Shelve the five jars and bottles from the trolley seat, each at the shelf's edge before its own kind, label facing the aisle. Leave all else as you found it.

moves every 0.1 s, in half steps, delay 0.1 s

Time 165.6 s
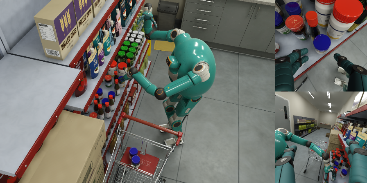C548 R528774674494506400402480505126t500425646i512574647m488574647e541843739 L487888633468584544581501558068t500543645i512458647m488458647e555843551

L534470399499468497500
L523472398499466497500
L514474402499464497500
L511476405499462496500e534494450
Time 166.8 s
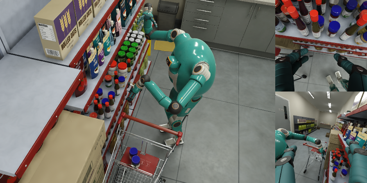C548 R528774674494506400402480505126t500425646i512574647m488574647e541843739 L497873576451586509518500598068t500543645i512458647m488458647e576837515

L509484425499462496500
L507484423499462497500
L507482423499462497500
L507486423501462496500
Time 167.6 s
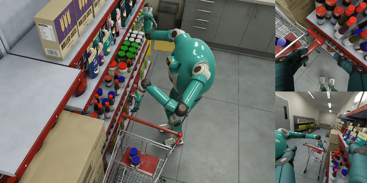C548 R528774674494506400402480505126t500425646i512574647m488574647e541843739 L500865539457588482460499591068t500543645i512458647m488458647e585831507

L510510415501462496500
L510520415501464498500
L510528413501464498500
L512540414501462498500
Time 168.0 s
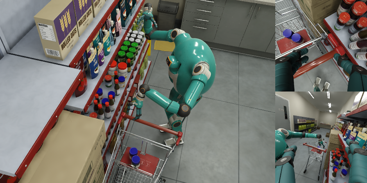C548 R528774674494506400402480505126t500425646i512574647m488574647e541843739 L502867521465589472436499577068t500543645i512458647m488458647e588830505

L512548414501462498500
L515558412501462498500
L515562411501464498500
L516564415500470500500
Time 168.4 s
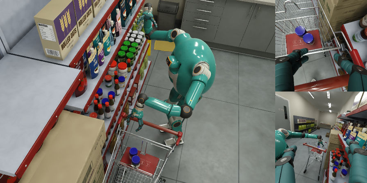C548 R528774674494506400402480505126t500425646i512574647m488574647e541843739 L505877502476590464417500556068t500543645i512458647m488458647e591832504

L515566419500474500500
L511562430500480500500
L507556444500488500500
L502548459
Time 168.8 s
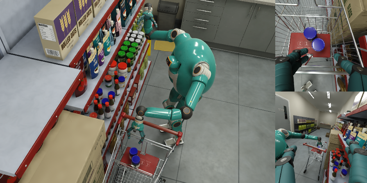C548 R528774673494506400402480505126t500425646i512574647m488574647e541843739 L508891485484591461408500538068t500543645i512458647m488458647e592836505

L499540470
L497528482
hold
L500502500
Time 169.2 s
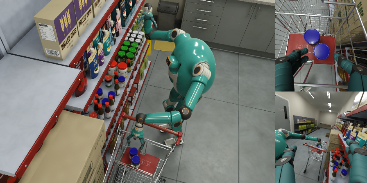C548 R528774674494506400402480505126t500425646i512574647m488574647e541843739 L508899478485591461407500536068t500543645i512458647m488458647e591839507

hold
hold
L496518492
L494538486
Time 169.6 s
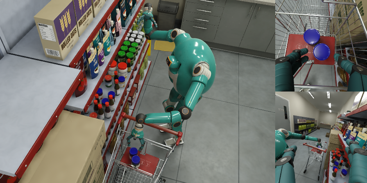C548 R528774674494506400402480505126t500425646i512574647m488574647e541843739 L508900478484591461407500537068t500543645i512458647m488458647e591839507

L493546487
L494542492
L497538497
L501530498
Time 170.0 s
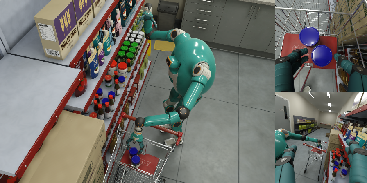C548 R528774673494506400402480505126t500425646i512574647m488574647e541843739 L506908476485591461407500537068t500543645i512458647m488458647e588842510

L500516500
L500504500
L500500500
hold
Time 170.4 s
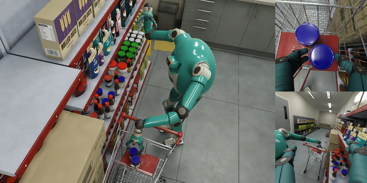C548 R528774674494506400402480505126t500425646i512574647m488574647e541843739 L506913475484591461407500537068t500543645i512458647m488458647e588843511

Lt500496500i500504500m500504500
Lt500488500i500512500m500512500
Lt500488500i500512500m500512500
Lt500501500i500512500m500512500
Lt500497499i500502499m500501499
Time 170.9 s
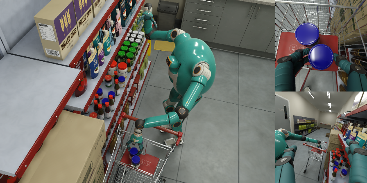C548 R528774674494506400402480505126t500425646i512574647m488574647e541843739 L506913475484591461407500537054t500536646i512465647m488466647e588843511

Lt500488498i500505499m500505499
Lt500479496i500508498m500507498
Lt500480496i500511498m500510498
Lt500480495i500515497m500514497
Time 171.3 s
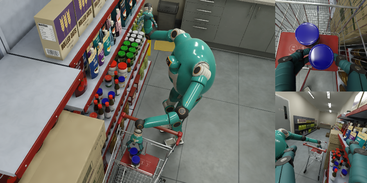C548 R528774674494506400402480505126t500425646i512574647m488574647e541843739 L506913475484591461407500537053t500536645i512465647m488467647e588843511

hold
hold
L497478501e504498495
L495454503e505488489
L489430507e502476486
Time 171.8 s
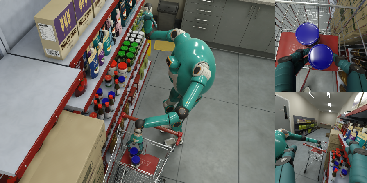C548 R528774673494506400402480505126t500425646i512574647m488574647e541843739 L506912475485591461407500537052t500535645i512465647m488467647e588843511

L484414512500502500500e495466488
L479404521500506500500
L476398528500510500500
L477400535500516500500
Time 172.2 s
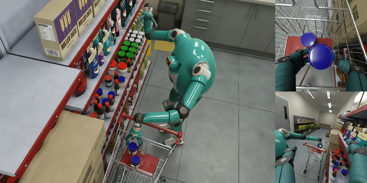C548 R528773673494506400402480505126t500425646i512574647m488574647e541843739 L503895478483590461408500538052t500535645i512465646m488467646e588837508

L476402543503522499500
L482406551501528498500
L485410560500532500500
L492418567500532500500
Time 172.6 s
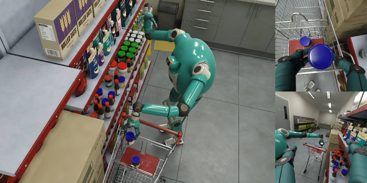C548 R528774673494506400402480505126t500425646i512574647m488574647e541843739 L498874487478591464415500553052t500535645i512465646m488467646e586828506

L495424576502534501500
L498436581500536500500e499486497
L500446586500538500500
L502456589501538498500
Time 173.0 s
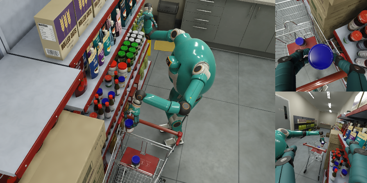C548 R528774673494506400402480505126t500425646i512574647m488574647e541843739 L497858503469590471431500572052t500535645i512465646m488467646e587823504

L502462589502536501500
L501472590502536501500
L501482590500536500500
L499492592501538498500
